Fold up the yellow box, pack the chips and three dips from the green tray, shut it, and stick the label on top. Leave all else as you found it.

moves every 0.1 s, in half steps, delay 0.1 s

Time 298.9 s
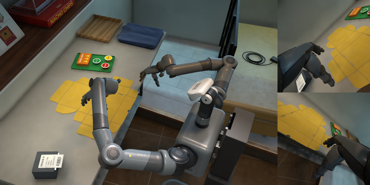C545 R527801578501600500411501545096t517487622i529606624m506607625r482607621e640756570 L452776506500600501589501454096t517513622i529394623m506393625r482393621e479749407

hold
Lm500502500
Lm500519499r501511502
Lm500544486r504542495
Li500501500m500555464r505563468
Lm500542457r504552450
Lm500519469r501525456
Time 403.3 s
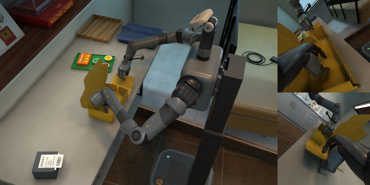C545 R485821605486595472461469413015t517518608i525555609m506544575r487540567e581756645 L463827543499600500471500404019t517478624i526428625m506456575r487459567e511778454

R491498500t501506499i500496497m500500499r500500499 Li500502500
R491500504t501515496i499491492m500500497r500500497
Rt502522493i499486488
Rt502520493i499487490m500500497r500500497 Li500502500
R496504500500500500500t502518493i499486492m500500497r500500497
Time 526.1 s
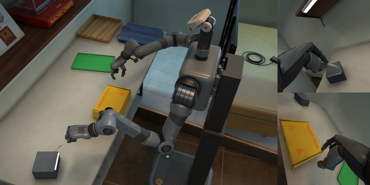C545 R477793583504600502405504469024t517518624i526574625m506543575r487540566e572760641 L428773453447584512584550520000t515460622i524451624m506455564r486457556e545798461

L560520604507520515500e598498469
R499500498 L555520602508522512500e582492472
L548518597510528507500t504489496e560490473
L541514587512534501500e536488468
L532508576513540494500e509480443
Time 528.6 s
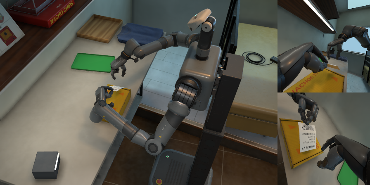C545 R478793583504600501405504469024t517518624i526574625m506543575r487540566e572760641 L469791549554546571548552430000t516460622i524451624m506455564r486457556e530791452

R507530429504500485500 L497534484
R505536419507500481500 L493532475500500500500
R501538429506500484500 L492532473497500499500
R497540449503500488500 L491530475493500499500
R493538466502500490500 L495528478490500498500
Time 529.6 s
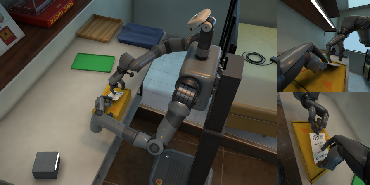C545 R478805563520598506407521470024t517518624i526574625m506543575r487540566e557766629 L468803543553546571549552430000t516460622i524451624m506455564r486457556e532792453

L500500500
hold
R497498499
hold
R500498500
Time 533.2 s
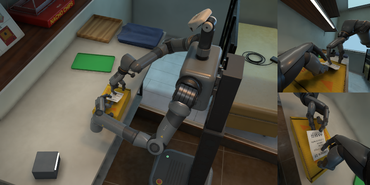C545 R479809566518598505407518469023t517518624i526573625m506543575r487540566e561767630 L468804543553546571549552430009t516472623i525438625m506456570r487459563e532792453

Lr500500502
Ri501513501 Lt500499500
Lt499493500
Lt499492500
hold
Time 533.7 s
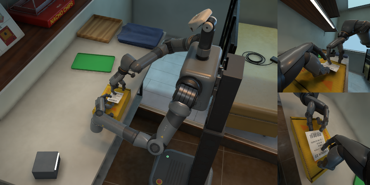C545 R479809566518598505407518469024t517518624i526574625m506543575r487540566e561767630 L468804543553546571549552430014t517477624i525436625m506457574r487460566e532792453

hold
hold
hold
L495504502
hold
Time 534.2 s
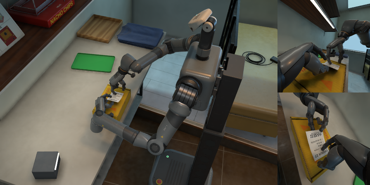C545 R479809566517598505407518469024t517518624i526574625m506543575r487540566e561767630 L468804543553546571549552430009t517472624i525436625m506457574r487460566e532792453

hold
hold
L492502493
L491502484
L489500481
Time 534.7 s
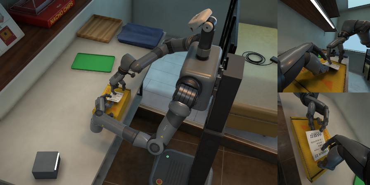C545 R479809566517598505407518469024t517518624i526574625m506543575r487540566e561767630 L467804542553546571549552430009t517472624i525436625m506457574r487460566e532792453

L492502482
L491500480
L489500476497500499500
L484494464495502498500
L482490455495502498500
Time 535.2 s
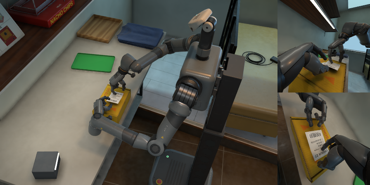C545 R479809566517598505407518469024t517518624i526574625m506543575r487540566e561767630 L466804537553547571549551430009t517472624i525436625m506457574r487460566e531791451

L485492467
L492500488497500499500
hold
hold
hold
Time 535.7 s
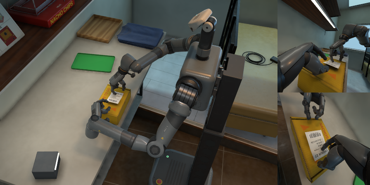C545 R479809566517598505407518469024t517518624i526574625m506543575r487540566e561767630 L464802530554549569549549428009t517472624i525436625m506457574r487460566e530789448

hold
R504502494 L484482464487504501500t500506500i501494500
R506488484 L471464425474506505500t500512500i501488500
R497484464e474492486 L472460414466502511500t500516500i501484500
R491488451i500496500 L482468422464496518500t500518500i502483500
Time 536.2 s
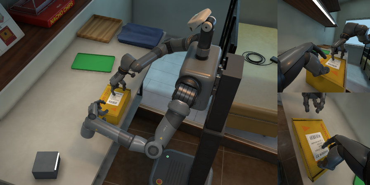C545 R480808565519598505407520470029t517518624i527584626m506543575r487540566e560767630 L461799523554556563547542422017t517477624i526430625m506457574r487460566e528785443

R493500459i499490499 L494478434463488525500t500518500i502483500
R496512477i499489499 L501484445464480532500t500519500i502482500e538466434
R499520492 L505486452465476534500i501487500
R499522498 L503488453464476536500
R500516500i500499500 L503492453464478536500
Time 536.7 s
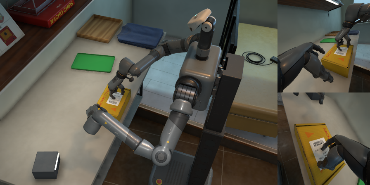C545 R478809556519598506407520470024t517518624i526574625m506543575r487540566e554767625 L458794503526587543551525418060t517505624i528402625m506457574r487460566e534775426

R503512501 L501492453465478534500t500501500
R502498495 L502494455465478534500
R499482483i500502501 L502494460467480533500
R491480465 L502496475479486521500
R487490456
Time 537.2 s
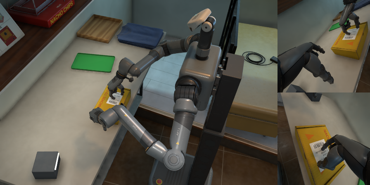C545 R477808554519598506407520470024t517518624i526574625m506543575r487540566e553767624 L457793492493598517559518422061t517507624i528401625m506457574r487460566e547768416

R488506464i500499500 L498500496
R494516481
R498520495
R500520500
R503516501i500501500
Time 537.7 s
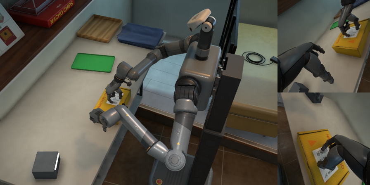C545 R475809547519598506407520470023t517518624i526573625m506543575r487540566e549768619 L457792490490598514561517423061t517507624i528401625m506457574r487460566e549767415

L500502500
Ri500502500
R503514503i500503500
hold
Ri500504501
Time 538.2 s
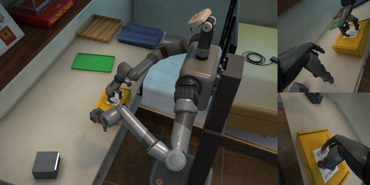C545 R474809547518598506407519470023t517518624i526572624m506543575r487540566e549768618 L457793490490598514561517423061t517507624i528401625m506457574r487460566e549767415

hold
Ri500504501
L498500501
L500498500
Ri500505502
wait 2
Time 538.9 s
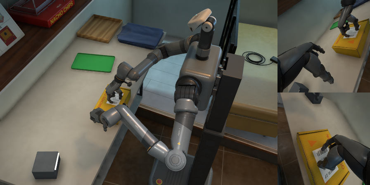C545 R475809547518598505407519470023t517518624i526573624m506543575r487540566e549768619 L458792490490598514561517423061t517507624i528401625m506457574r487460566e549767415

Ri501506501
R504496505502500499500t500496500i501511500
R506464508500500504500t500490500i502518500
R507440521496500511500t500485500i502522498
R514438535495500513500t500483500i501514499
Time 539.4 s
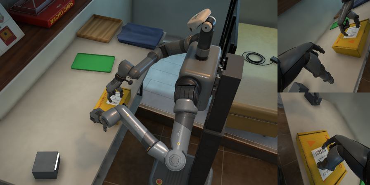C545 R475804548515599505406516470036t517512624i527586626m506543575r487540566e550768620 L457792490490598514561517423061t517507624i528401625m506457574r487460566e549767415

R521456561495500513500t500484500i501510500e545486556
R525476585495500513500
R529490599497500512500i500501500
R530496605497500512500
R530496605496500515500
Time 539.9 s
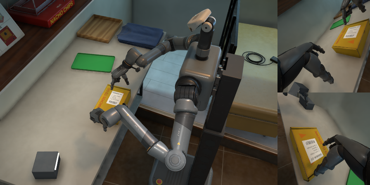C545 R480796565504600501405504469061t517494624i528599625m506543575r487540566e565765635 L457792490490598514561517423061t517507624i528401625m506457574r487460566e549768415

R533496606496500515500
R532496604497500512500
R530496605497500512500
R528496606495500513500
R530496605495500513500e591428522
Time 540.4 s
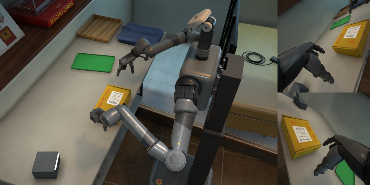C545 R488795593491600497405490469061t517494624i528599625m506543575r487540566e593757647 L458792490490598514561517423061t517507624i528401625m506457574r487460566e549768415

R524496581498500510500
R511498539
R501500508
R497500499500500500500
hold
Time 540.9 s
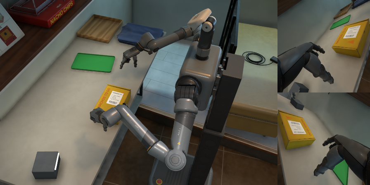C545 R492794609484599495406483469061t517494624i528599625m506543575r487540566e607745651 L458792490490598514561517423061t517507624i528401625m506457574r487460566e549767415

hold
hold
hold
hold
hold
hold
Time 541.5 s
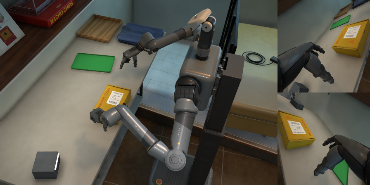C545 R492794609484598495406483469061t517494624i528599625m506543575r487540566e607745651 L458792490490598514561517423061t517507624i528401625m506457574r487460566e549767415

hold
hold
hold
hold
hold
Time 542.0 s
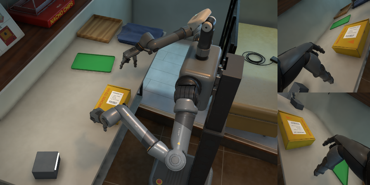C545 R492794609484598495406483469061t517494624i528599625m506543575r487540566e607745651 L458792490490598514561517423061t517507624i528401625m506457574r487460566e549767415

hold
hold
hold
hold
hold
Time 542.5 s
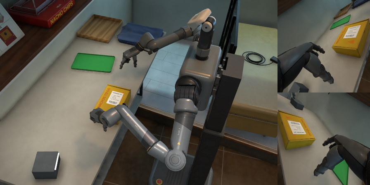C545 R492794609484598495406483469061t517494624i528599625m506543575r487540566e607745651 L457792490490598514561517423061t517507624i528401625m506457574r487460566e549767415

done
